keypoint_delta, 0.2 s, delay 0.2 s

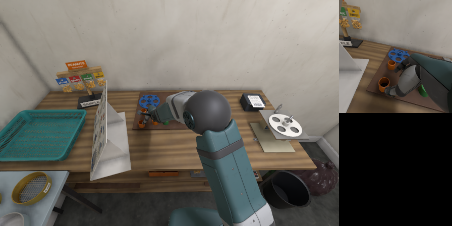R -142 646 580, -53 85 7, 14 0 99, 32, tips 15 14 124, 15 80 125, 7 43 75. Base. Camera 729, 0 72 69, 100 0 0

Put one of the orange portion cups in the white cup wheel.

R495507501500501493501501502t500499500i500500500m500500500 B500500500
